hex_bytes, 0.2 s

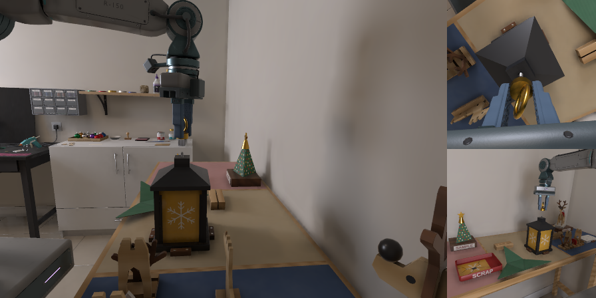R -89 68 521, -1 100 -1, 32 1 95, 26. Camera 327, 1 20 98, 100 -3 0

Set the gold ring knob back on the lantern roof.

7FF801826800800800FFF
